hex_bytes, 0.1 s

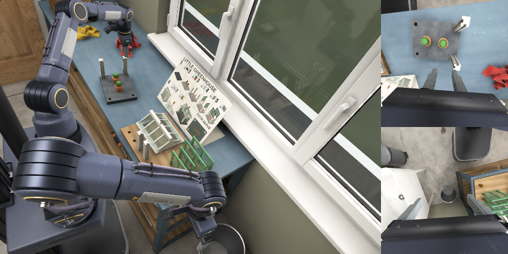R 122 739 261, 0 100 0, -42 0 91, 110. L -221 869 1221, 0 100 0, -40 0 92, 36. Base. Camera 1845, 12 76 64, 99 -16 0

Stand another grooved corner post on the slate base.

8017FC8018008008000008246DA80A7F97FB7DFAD4800800800
